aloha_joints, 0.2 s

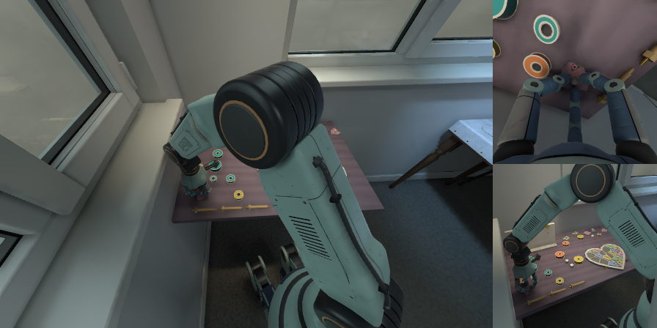R joints -29 27 100 -8 43 -129, 422 246 31, 0 0 -100, -96 28 0, 18, tips 0 -17 147, 15 8 147, -15 9 147. Torso joints 150. Base. Camera 53 184 632, 57 -21 -79, -35 -94 0
[-0.508, 0.477, 1.744, -0.141, 0.748, -2.254, 0.13, 0.000, -0.017, 0.147, 0.015, 0.008, 0.147, -0.015, 0.009, 0.147, 0.150, 0.000, 0.000, 0.000]

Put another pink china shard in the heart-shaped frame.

[-0.506, 0.491, 1.748, -0.144, 0.727, -2.252, 0.13, 0.000, -0.017, 0.147, 0.015, 0.009, 0.147, -0.015, 0.009, 0.147, 0.150, 0.000, 0.000, 0.000]
